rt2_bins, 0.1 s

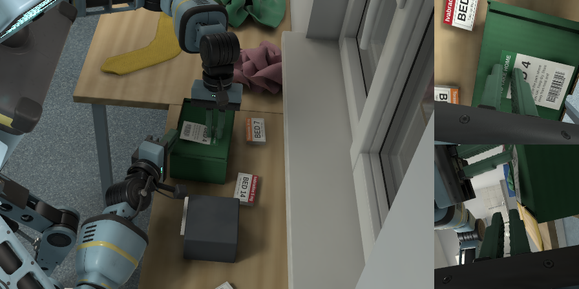R 422 75 110, 34 94 -8, -2 -8 -100, 9. L 518 119 94, 2 -24 -97, -99 9 -4, 13. Base. Camera 499 -869 1070, 2 70 -72, 100 4 6

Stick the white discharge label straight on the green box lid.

0 127 117 132 128 128 128 234 128 128 128 128 128 128 226 128 128 128
